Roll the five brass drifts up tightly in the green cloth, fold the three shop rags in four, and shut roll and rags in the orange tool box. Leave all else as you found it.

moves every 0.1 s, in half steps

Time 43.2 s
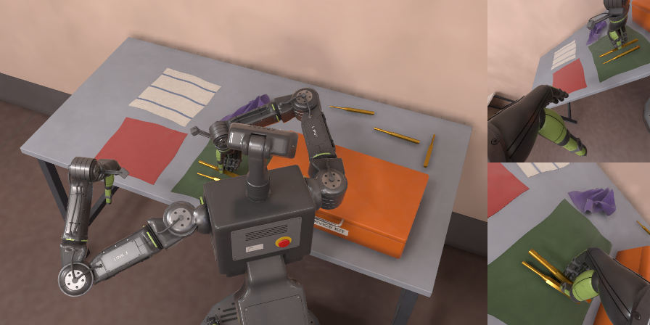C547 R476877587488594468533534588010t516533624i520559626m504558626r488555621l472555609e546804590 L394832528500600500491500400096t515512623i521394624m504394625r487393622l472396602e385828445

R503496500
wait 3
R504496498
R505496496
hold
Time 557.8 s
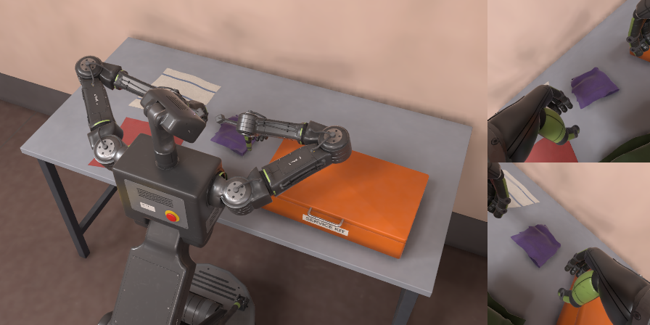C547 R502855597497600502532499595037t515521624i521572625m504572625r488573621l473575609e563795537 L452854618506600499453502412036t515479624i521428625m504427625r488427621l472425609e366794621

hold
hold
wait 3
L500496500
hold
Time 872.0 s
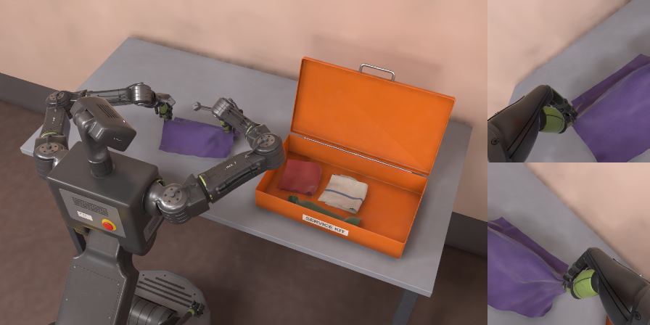C547 R478867628497600501523500597000t511536625i517551625m504551625r487548622l472549610e514804539 L418867645506600500471502404000t516459625i525451625m505450626r488453622l473451609e332828618

R498442496 L497442500
R497442493498502499500 L498444499500502500500e502466504
R495438487498502499500 L496440492500504500500
R492436480500504500500 L494436488500504500500
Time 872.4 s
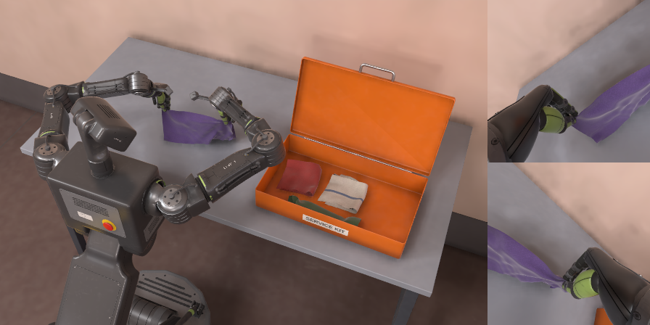C547 R478855627497600501524500597000t511536625i517551625m504551625r487548622l472549610e514799538 L418855645506600500470502405000t516459625i525451625m505450626r488453622l473451609e332821619

R490442473e502470484 L491440481500504500500
R490452469500504500500e502474484 L492450477502504501500
R489468468e503480482 L490468476
R486484464500504500500 L488484472500502500500
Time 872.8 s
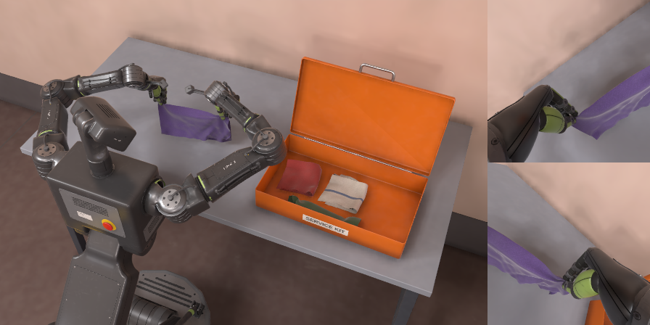C547 R475843621497600501527500596000t511536625i517551625m504551625r487548622l472549610e515794533 L416843641505600501467502406000t516459625i525451625m505450626r488453622l473451609e331817619

R484490460 L486490468498504499500
R482490456500502500500 L485490462
R478492451498502499500 L481492457500502500500
R479492446498504499500 L480492452502504501500
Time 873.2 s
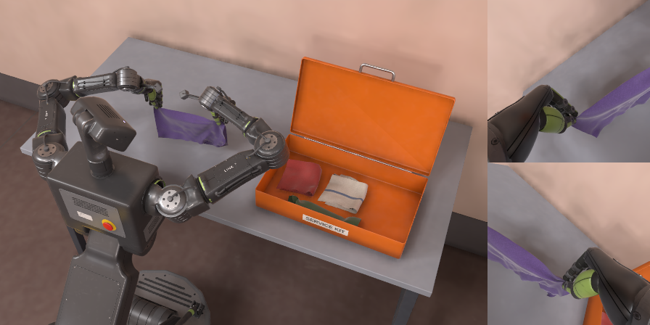C547 R472841611497600501529499596000t511536625i517551625m504551625r487548622l472549610e516792529 L413841633506600500465502406000t516459625i525451625m505450626r488453622l473451609e328816618

R477494442 L478494448
R477494439500502500500 L478494445499502502500
R477496442500502500500e504490476 L480496449497502500500
R481498450 L482496453
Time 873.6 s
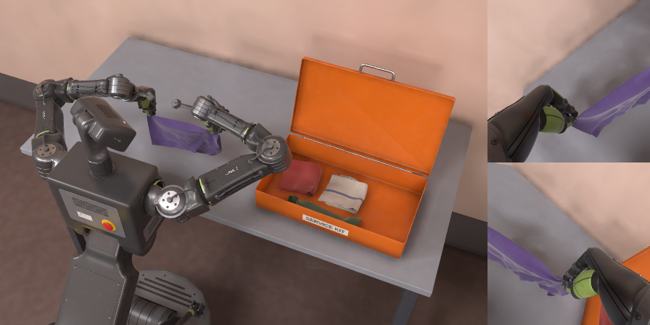C547 R468841601497600502531499595000t511536625i517551625m504551625r487548622l472549610e518791523 L409840623506600500463502407000t516459625i525451625m505450626r488453622l473451609e325816617

R483498461497502500500 L484498464500502500500
R488498472 L488498475
R494498484 L493498485
R497498493500500500500 L497498493
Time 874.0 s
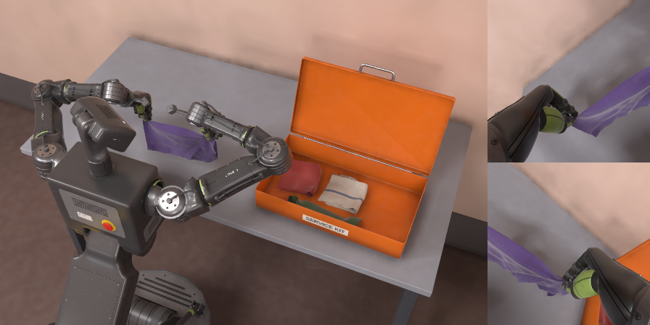C547 R465841593497600501532500595000t511536625i517551625m504551625r487548622l472549610e518791521 L406840616506600500462502407000t516459625i525451625m505450626r488453622l473451609e324815617

R498498499
hold
hold
hold
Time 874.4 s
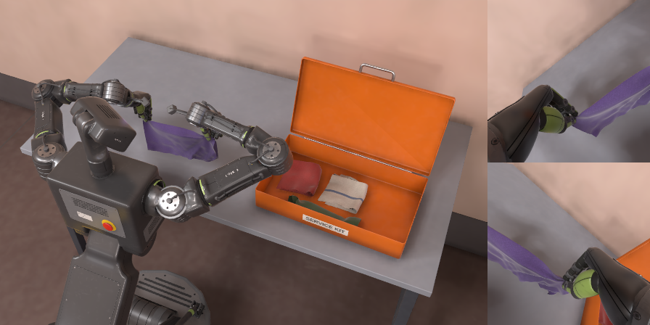C547 R465841593497600501532500595000t511536625i517551625m504551625r487548622l472549610e518791521 L406840616506600500462502408000t516459625i525451625m505450626r488453622l473451609e325815617

hold
hold
hold
hold
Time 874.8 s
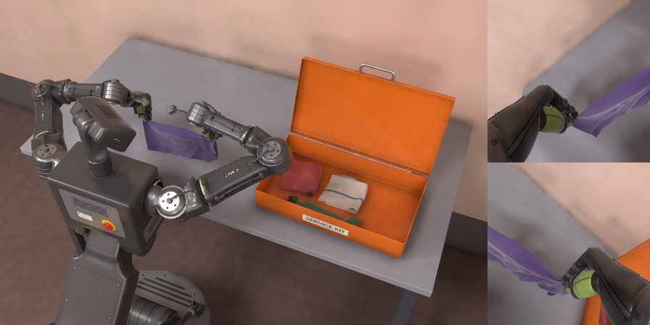C547 R465841593497600501532500595000t511536625i517551625m504551625r487548622l472549610e518791521 L406840616506600500462502408000t516459625i525451625m505450626r488453622l473451609e325815617

hold
hold
hold
hold
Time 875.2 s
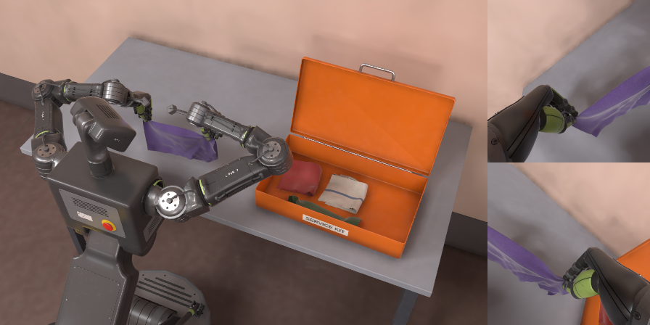C547 R465841593497600501532500595000t511536625i517551625m504551625r487548622l472549610e518791521 L406840616506600500462502408000t516459625i525451625m505450626r488453622l473451609e325815617

hold
R500508503 L499508502
R503518507 L500520507
R505530513 L504532515
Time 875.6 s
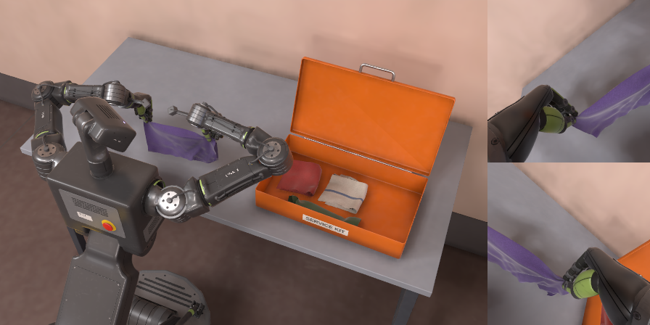C547 R465843594497600501532500595000t511536625i517551625m504551625r487548622l472549610e519792522 L406842617506600500462502408000t516459625i525451625m505450626r488453622l473451609e324817617

R509538519e503512510 L508538520e492516497
R510540524e501518516 L508540523
R510538527e500520517 L510536527497500500500
R511534530499500502500 L513534531
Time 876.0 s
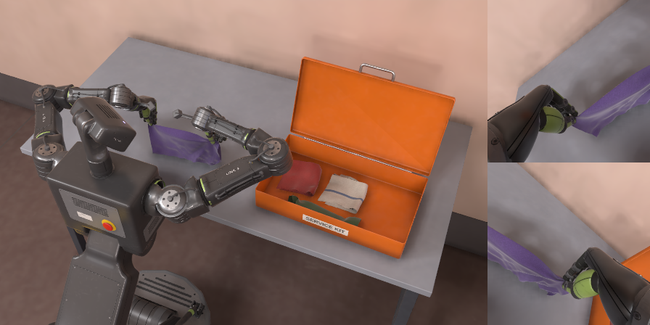C547 R467852599497600501532500595000t511536625i517551625m504551625r487548622l472549610e519795525 L408851622505600499462501407000t516459625i525451625m505450626r488453622l473451609e323821617

R513530534497500500500 L513532534
R514532536497500500500 L513532534497500500500
R512532535499500502500 L513532534
R513532534499500502500 L513532534497500500500
